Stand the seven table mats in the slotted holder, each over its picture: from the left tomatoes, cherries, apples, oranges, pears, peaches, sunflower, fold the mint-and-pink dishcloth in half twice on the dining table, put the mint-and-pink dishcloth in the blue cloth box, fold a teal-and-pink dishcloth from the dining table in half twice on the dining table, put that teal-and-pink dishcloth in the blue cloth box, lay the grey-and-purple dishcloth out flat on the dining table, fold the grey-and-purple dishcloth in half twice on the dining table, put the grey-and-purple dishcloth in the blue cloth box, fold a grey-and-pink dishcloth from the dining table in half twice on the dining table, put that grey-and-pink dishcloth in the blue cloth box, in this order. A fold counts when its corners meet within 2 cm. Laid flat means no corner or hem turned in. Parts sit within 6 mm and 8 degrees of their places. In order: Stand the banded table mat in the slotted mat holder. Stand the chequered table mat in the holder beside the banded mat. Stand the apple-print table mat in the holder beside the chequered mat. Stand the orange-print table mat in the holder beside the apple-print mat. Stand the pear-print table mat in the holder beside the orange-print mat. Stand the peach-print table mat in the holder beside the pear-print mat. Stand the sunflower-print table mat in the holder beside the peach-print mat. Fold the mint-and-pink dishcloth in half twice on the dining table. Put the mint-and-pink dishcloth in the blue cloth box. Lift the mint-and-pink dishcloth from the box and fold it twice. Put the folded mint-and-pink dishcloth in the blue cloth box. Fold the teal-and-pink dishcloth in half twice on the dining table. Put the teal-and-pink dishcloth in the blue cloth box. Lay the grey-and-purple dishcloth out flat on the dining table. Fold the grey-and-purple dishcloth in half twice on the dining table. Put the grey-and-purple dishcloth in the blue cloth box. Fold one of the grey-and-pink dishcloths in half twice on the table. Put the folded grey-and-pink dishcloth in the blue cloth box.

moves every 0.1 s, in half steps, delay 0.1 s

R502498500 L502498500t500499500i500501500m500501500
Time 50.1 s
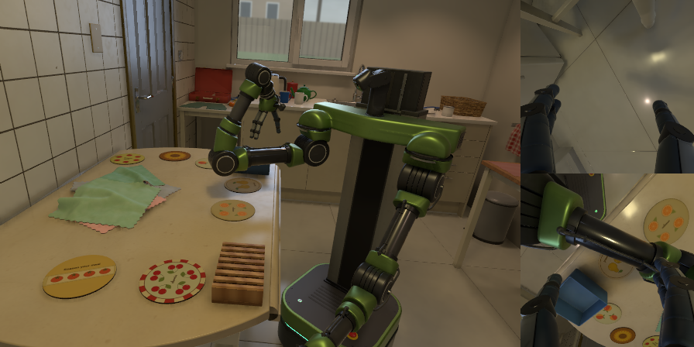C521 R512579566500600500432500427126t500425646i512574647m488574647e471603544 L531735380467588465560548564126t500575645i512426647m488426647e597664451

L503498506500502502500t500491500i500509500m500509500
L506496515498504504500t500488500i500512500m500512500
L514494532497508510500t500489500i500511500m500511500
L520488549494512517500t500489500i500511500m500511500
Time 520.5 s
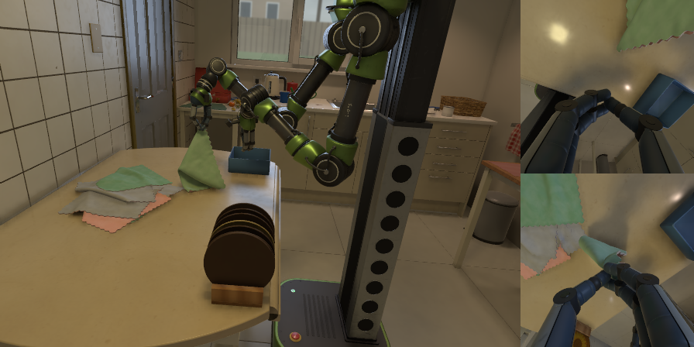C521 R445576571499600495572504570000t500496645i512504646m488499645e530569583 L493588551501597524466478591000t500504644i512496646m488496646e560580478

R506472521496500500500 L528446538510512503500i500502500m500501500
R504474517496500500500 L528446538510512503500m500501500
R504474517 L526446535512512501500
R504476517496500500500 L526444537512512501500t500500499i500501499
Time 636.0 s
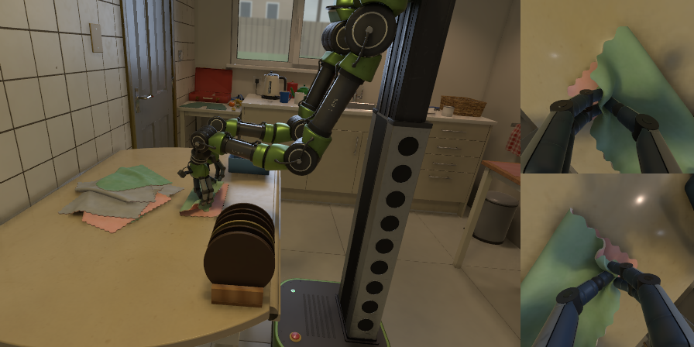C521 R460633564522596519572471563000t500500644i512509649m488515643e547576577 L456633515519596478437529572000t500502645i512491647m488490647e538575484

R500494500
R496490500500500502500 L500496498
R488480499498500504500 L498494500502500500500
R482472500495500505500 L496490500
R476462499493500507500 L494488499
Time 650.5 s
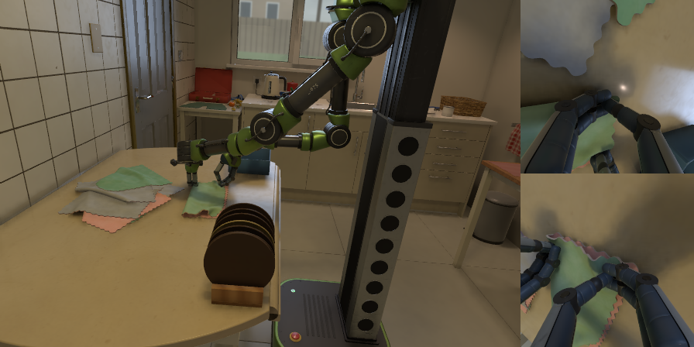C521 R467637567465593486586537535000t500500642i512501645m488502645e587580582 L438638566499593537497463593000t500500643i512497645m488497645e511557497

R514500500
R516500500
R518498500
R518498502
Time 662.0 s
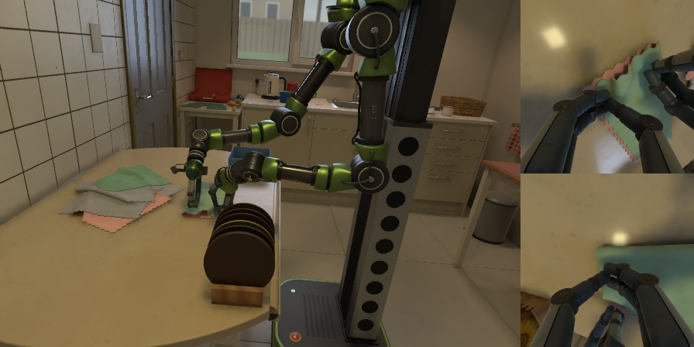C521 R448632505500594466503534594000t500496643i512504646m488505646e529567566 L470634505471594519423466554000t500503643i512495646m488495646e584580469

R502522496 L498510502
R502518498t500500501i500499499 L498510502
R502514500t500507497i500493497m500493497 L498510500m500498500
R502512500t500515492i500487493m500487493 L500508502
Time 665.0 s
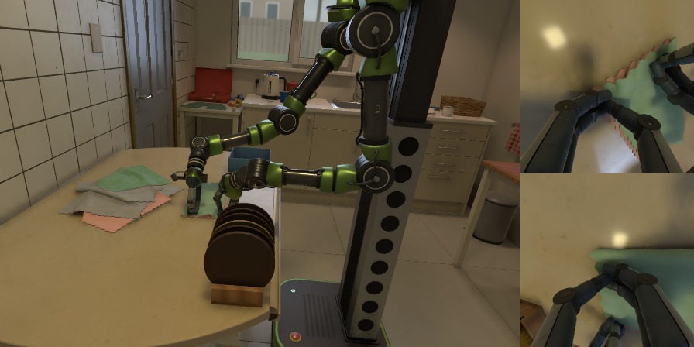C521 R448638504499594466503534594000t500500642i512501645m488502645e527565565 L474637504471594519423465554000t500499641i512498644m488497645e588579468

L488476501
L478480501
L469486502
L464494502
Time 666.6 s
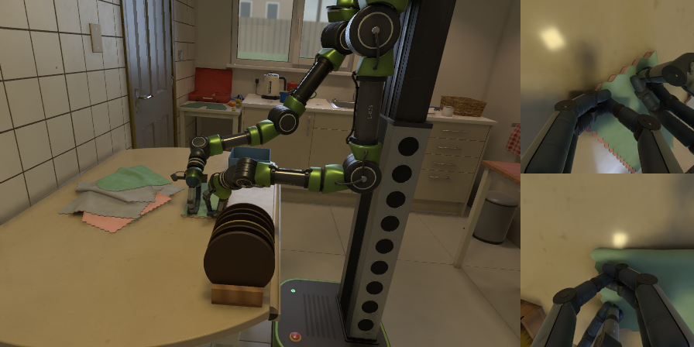C521 R448638504499594466503534594000t500500642i512501645m488502645e527565565 L465638504471594519423465554000t500500643i512497645m488497645e580580470

L522504499
L524504499
L524504499
L526504499
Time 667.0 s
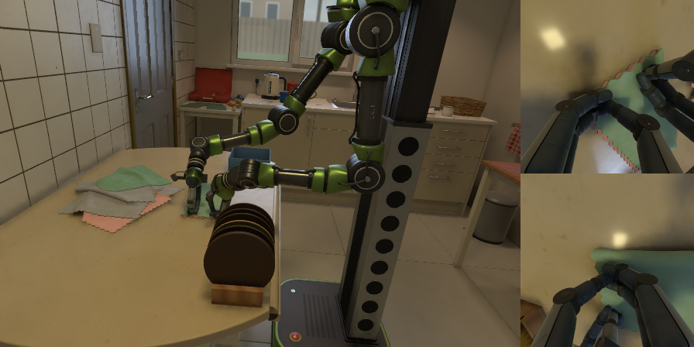C521 R448638504499594466503534594000t500500642i512501645m488502645e527565565 L468638503471594519423465554000t500499642i512499644m488498644e583580469

L527504497
L527502497
L520502498
L516504500
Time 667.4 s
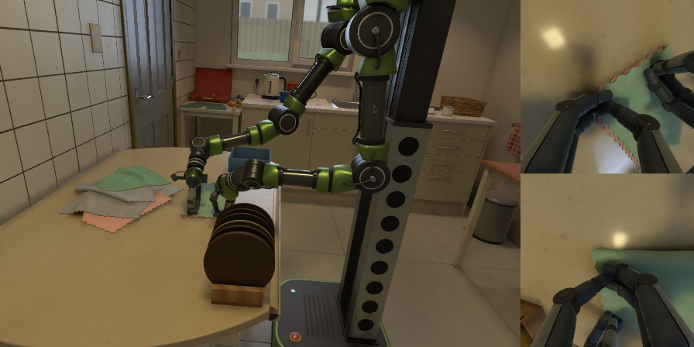C521 R448638504499594466503534594000t500500642i512501645m488502645e527565565 L471638503471594519423465554000t500499642i512499644m488499644e586580469

L512504499
hold
hold
hold
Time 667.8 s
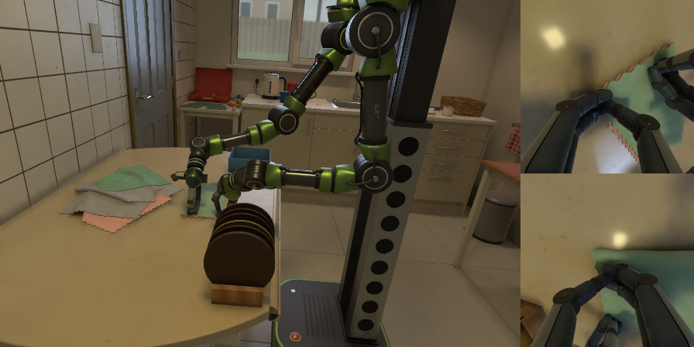C521 R448638504499594466503534594000t500500642i512501645m488502645e527565565 L472638503471594519423465554000t500499642i512499644m488499644e587579468

R502498500t500514492i500487493m500488493 L504500500500500498500t500485491i500512494m500512494
R502492502t500501498i500499498m500500498 L504494500t500495496i500503497m500503497
R502482502t500476504i500523502m500523502 L506484499t500514502i500486501m500486501
R502472504t500459504i500539502m500539502 L506476497500500498500t500523503i500477502m500481502
R503466506502498502500m500535502 L506468497t500528504i500476502m500478502
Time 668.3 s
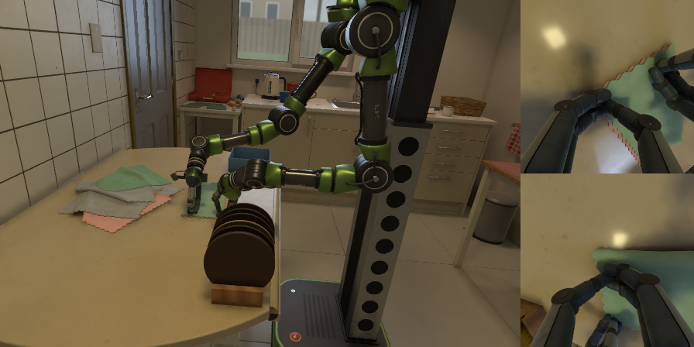C521 R448637504499594466503534594005t500489644i512511646m488512646e528566566 L473637503472594519423466554000t500504642i512493644m488493644e587579468

R507462511t500475500i500526500m500526500 L505464495500502498500m500483501
R509460523506500501500i500514499m500514499 L509458489498502496500
R514456538512500499500i500506500m500505500 L514452482497504494500m500495500
R520458551516500500500 L524446469493504491500
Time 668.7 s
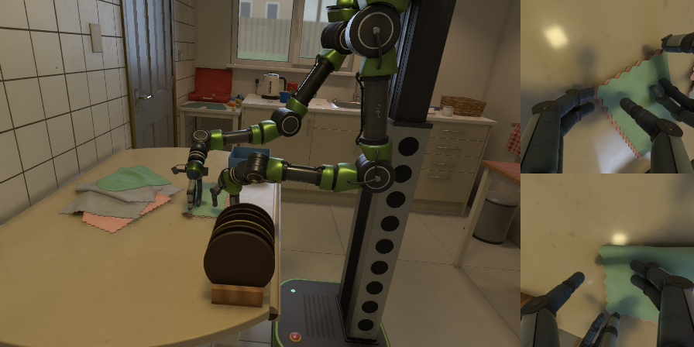C521 R449630507499595468503532595069t500457645i512543647m488544647e532568567 L474631501473594519423467554038t500528646i512473646m488473646e588579469

R525462559520500500500m500499500 L531442459492504487500
R527464564522500499500i500499500 L536442454490506485500
R526464568524500499500 L536442450488506484500
R526464568524500499500 L536444452488506484500
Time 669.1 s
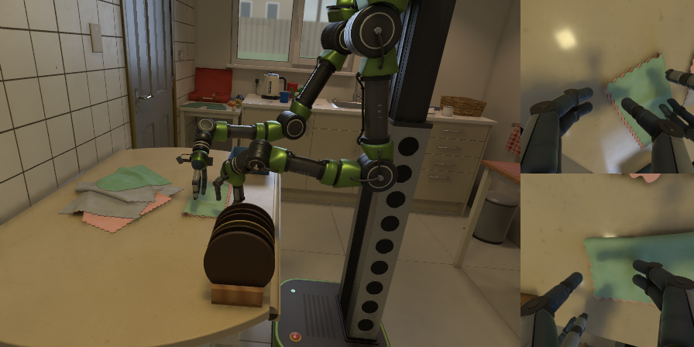C521 R453624517499598479503521598070t500456645i512544647m488543647e537572570 L479621494481597516422475558039t500529646i512472646m488472646e590579470

R526466568524500499500 L534446454490506487500
R526466566522500499500 L527456463491504489500
R525468561522500499500 L519468474493504491500
R520474549518500498500 L512482487
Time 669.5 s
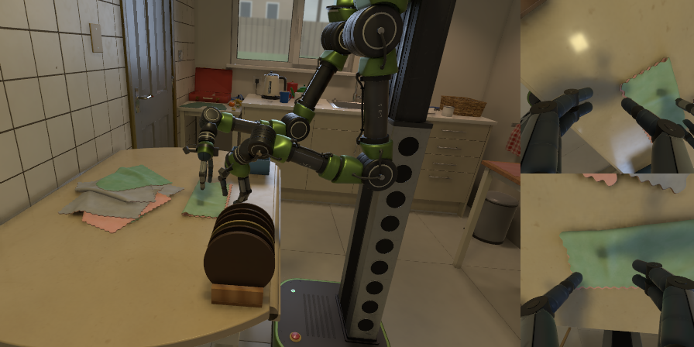C521 R457617530499600494503506600070t500456645i512543647m488543647e541574572 L485612486489599510423485562039t500529646i512472646m488472646e589579472

R514480534512500499500 L507492495
R508488519506500499500
R505496509
hold
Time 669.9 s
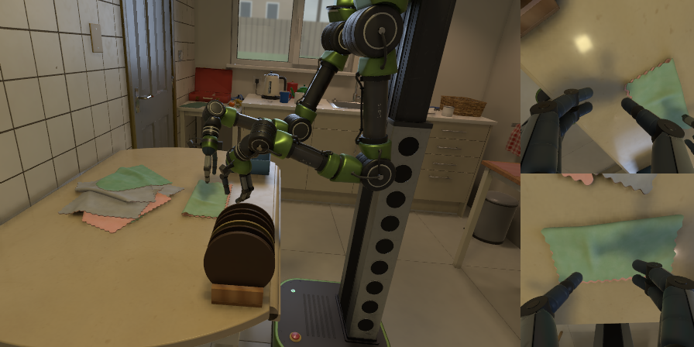C521 R459615535500600499503501600070t500456645i512543647m488543647e542574573 L485611485490599509423487562039t500529646i512472646m488472646e588579472

hold
hold
R502504500
R502512500
R504524502
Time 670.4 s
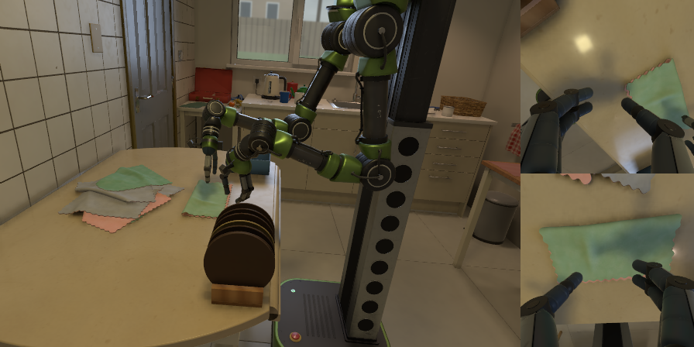C521 R459616535500600500503500600070t500456645i512543647m488543647e542574573 L485611485490599509423487562039t500529646i512472646m488472646e588579472

R504536502
R503544504
R503548504502500500500
R503550504
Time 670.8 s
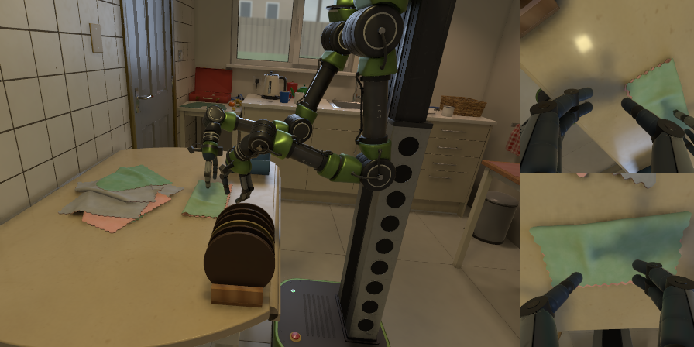C521 R459623535500600500503500600070t500456645i512543647m488543647e543575573 L485611485490599509423487562039t500529646i512472646m488472646e588579472

R503550504
R502544502
R502538502
R502528502
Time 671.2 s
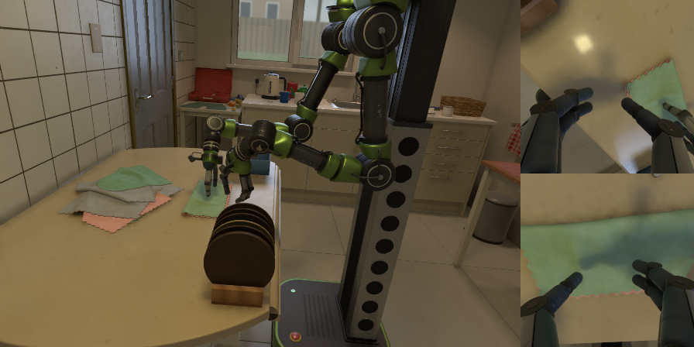C521 R459631536500600501503499600070t500456645i512543647m488543647e544575573 L485611485490599509423487562039t500529646i512472646m488472646e588579472

R502524502
R502520500
R502518500
R502516500
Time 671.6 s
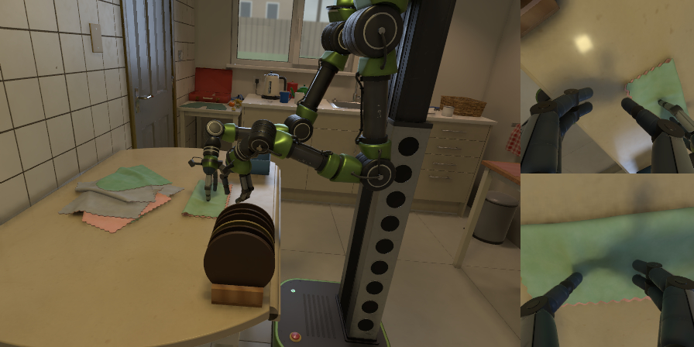C521 R459635536500600501503499600070t500456645i512543647m488543647e544575574 L485611485490599509423487562039t500529646i512472646m488472646e588579472

R502514500
R502510500
R502506500
hold
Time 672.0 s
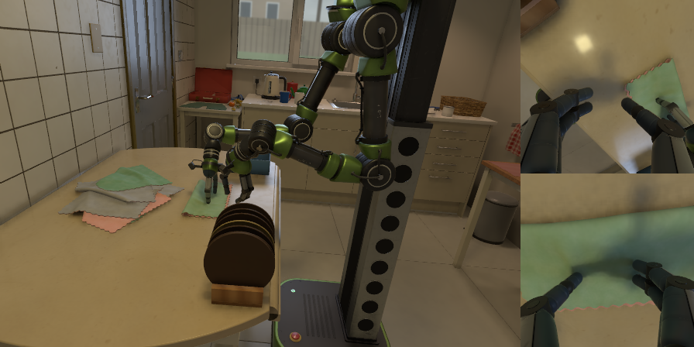C521 R459637536500600501503499600070t500456645i512543647m488543647e544575574 L485611485490599509423487562039t500529646i512472646m488472646e588579472

R502502500
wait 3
Rt500505500i500495500m500495500
hold
Rt500505500m500495500
Rt500505500i500495500m500495500
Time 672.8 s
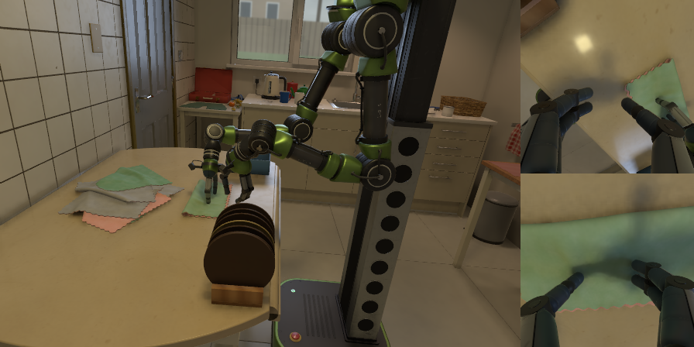C521 R459638536500600501503499600063t500460645i512540647m488540647e544575573 L485611485490599509423487562039t500529646i512472646m488472646e588579472

Rt500505500i500495500m500495500
Rt500505500i500495500m500495500
Rt500505500i500495500m500495500
Rt500505500i500495500m500495500
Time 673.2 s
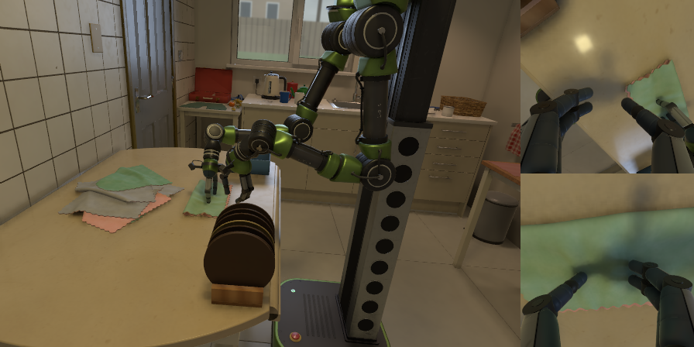C521 R459637536500600501503499600055t500464645i512536647m488536647e544575573 L485611485490599509423487562039t500529646i512472646m488472646e588579472

Rt500505500i500495500m500495500
Rt500505500i500495500m500495500
Rt500505500i500495500m500495500
Rt500505500i500494500m500495500
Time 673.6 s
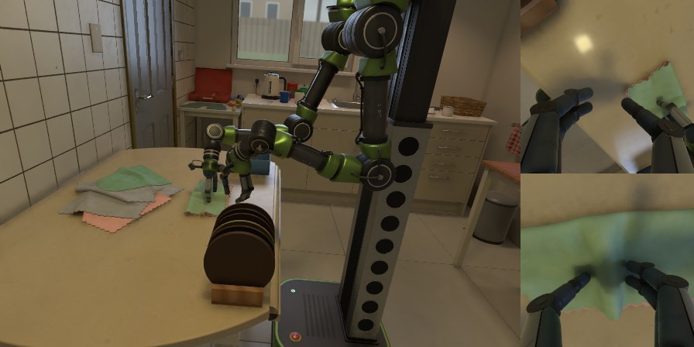C521 R459637536500600501503499600046t500469645i512533647m488532647e544575573 L485611485490599509423487562039t500529646i512472646m488472646e588579472

Rt500505500i500494500m500495500
Rt500505500i500494500m500495500
Rt500505500i500494500m500495500
Rt500505500i500494500m500495500
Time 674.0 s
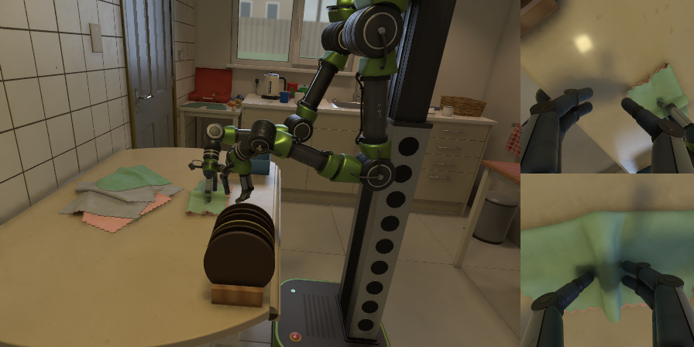C521 R459637536500600501503499600036t500474645i512527647m488526647e544575573 L485611485490599509423487562039t500529646i512472646m488472646e588579472

Rt500505500i500494500m500495500
Rt500505500i500494500m500495500
Rt500505500i500494500m500495500
Rt500505500i500494499m500495500
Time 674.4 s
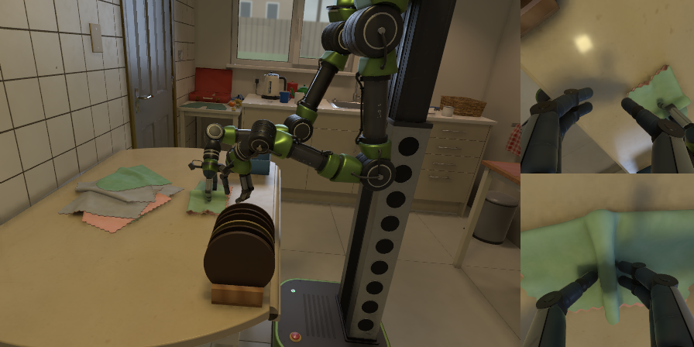C521 R459637536500600501503499600024t500480646i512521647m488521647e544575573 L485611485490599509423487562039t500529646i512472646m488472646e588579472

Rt500505500i500494499m500495500
Rt500505500i500494500m500495500
Rt500505500i500495500m500495500
Rt500505500i500495500m500495500
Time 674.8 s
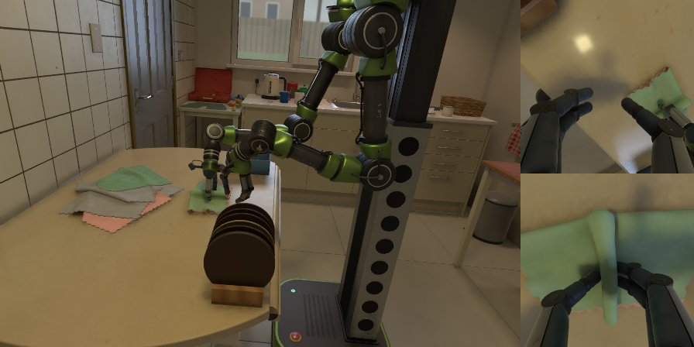C521 R459637536500600501503499600014t500485646i512516647m488516647e544575573 L485611485490599509423487562039t500529646i512472646m488472646e588579472

Rt500505500i500494500m500495500
Rt500506500i500494500m500495500
Rt500506500i500494500m500494500
Rt500504499i500493499m500494499
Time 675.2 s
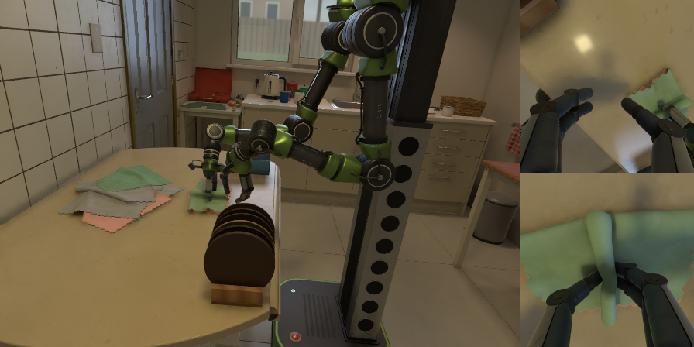C521 R459637536500600501503499600006t500489647i512512648m488511648e544575573 L485611485490599509423487562039t500529646i512472646m488472646e588579472

Rt500502499i500492499m500493499
Ri500496499m500492499
hold
Rt500513494i500489495m500491495
Rt500523488i500482491m500484491
Rt500530483i500476488m500478488
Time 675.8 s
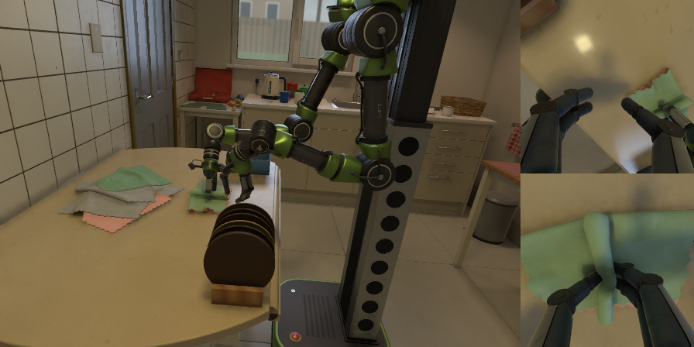C521 R459637536500600501503499600003t500489646i512509647m488508647e544575574 L485611485490599509423487562039t500529646i512472646m488472646e588579472

R502502500m500479489
Ri500478489
hold
Rt500527484
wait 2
R502496500
R502488500
R502474498
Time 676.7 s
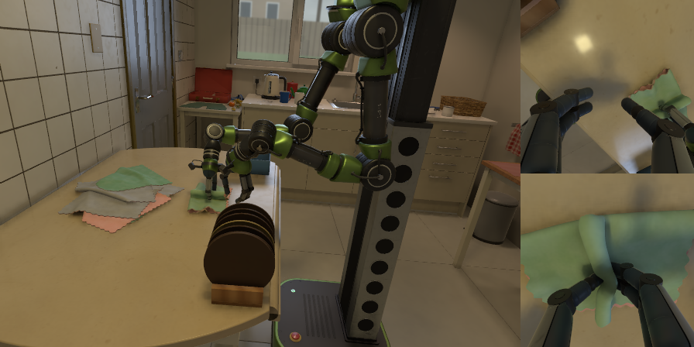C521 R459637536500600501503499600000t500490645i512508647m488508647e544575573 L485611485490599509423487562039t500529646i512472646m488472646e588579472

R502462496
R505452495
R505448495
R505446491
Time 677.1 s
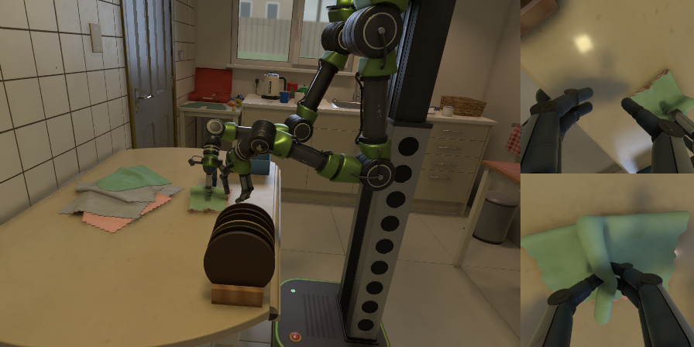C521 R460630535500600501503499600000t500490645i512508647m488508647e544575573 L485611485490599509423487562039t500529646i512472646m488472646e588579472

R504444484
R505440474500502500500
R506438466
R507440461
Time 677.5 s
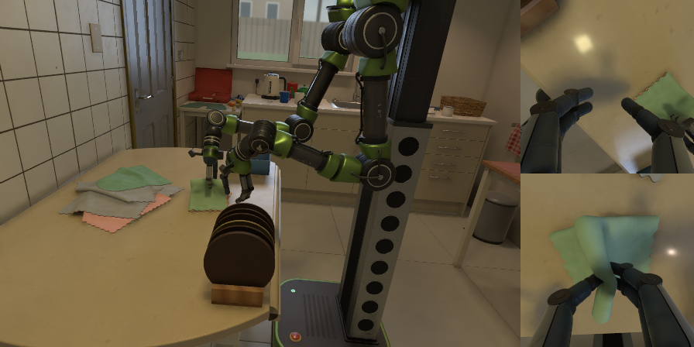C521 R460620531500600501504499600000t500490645i512508647m488508647e544575572 L485611485490599509423487562039t500529646i512472646m488472646e588579472

R507442457
R508442455
R508442453498502500500
R508442455
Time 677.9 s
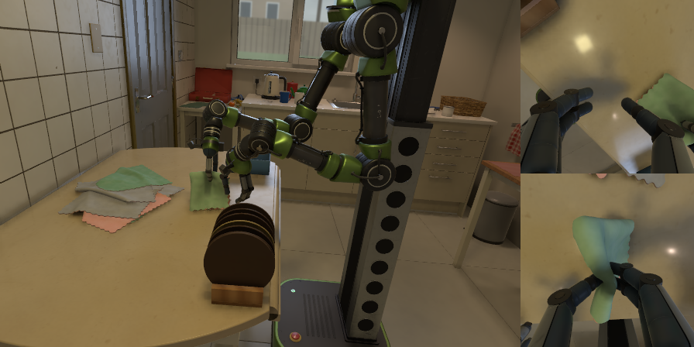C521 R461611525500600501504499600000t500490645i512507647m488508647e542573569 L485611485490599509423487562039t500529646i512472646m488472646e588579472

R509446457
R508458467
R505470476
R503482488
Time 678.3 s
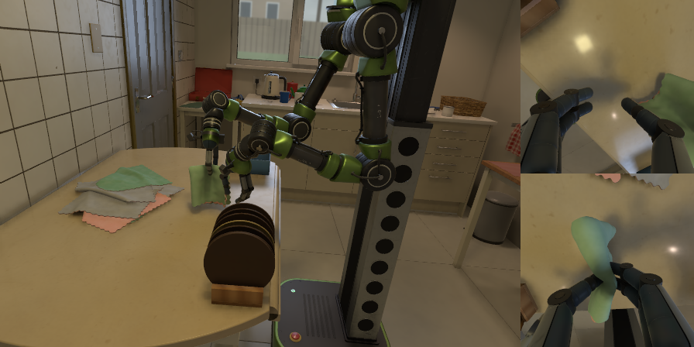C521 R462603518500600500505500600000t500490645i512507647m488508647e539572566 L485611485490599509423487562039t500529646i512472646m488472646e588579472

hold
hold
hold
hold
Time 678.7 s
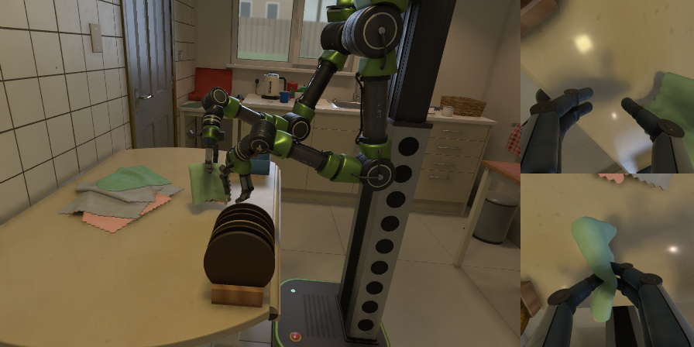C521 R462601516500600500505500600000t500490645i512507647m488508647e539572566 L485611485490599509423487562039t500529646i512472646m488472646e588579472

R502500500
hold
hold
hold
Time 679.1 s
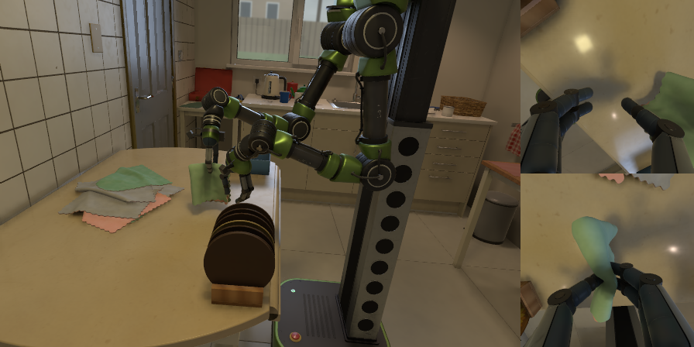C521 R462602516500600500505500600000t500490645i512507647m488508647e539572566 L485611485490599509423487562039t500529646i512472646m488472646e588579472

hold
hold
hold
hold
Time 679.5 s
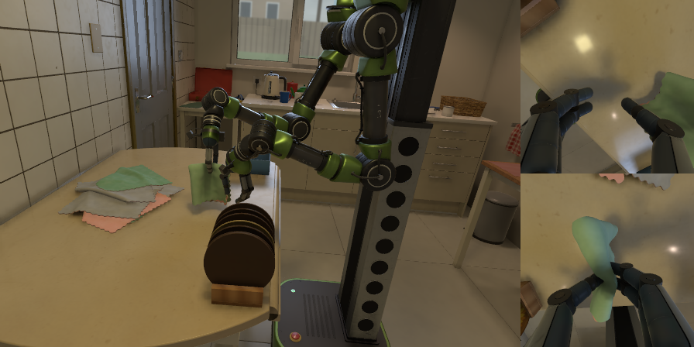C521 R462602516500600500505500600000t500490645i512507647m488508647e539572566 L485611485490599509423487562039t500529646i512472646m488472646e588579472

hold
hold
R502502504
R501508508
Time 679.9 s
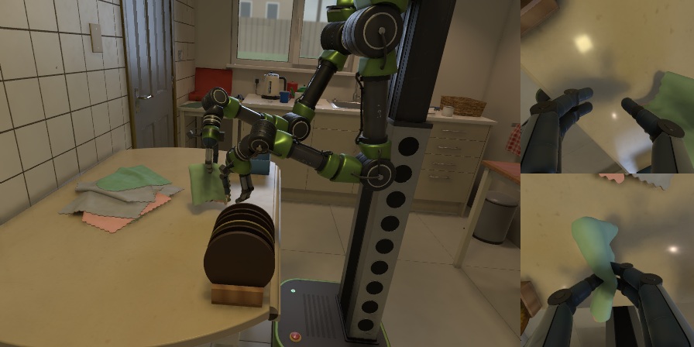C521 R462602516500600500505500600000t500490645i512507647m488508647e539572566 L485611485490599509423487562039t500529646i512472646m488472646e588579472

R502516516496502500500
R503524525492502501500
R504528537490500501500
R502526547486500502500
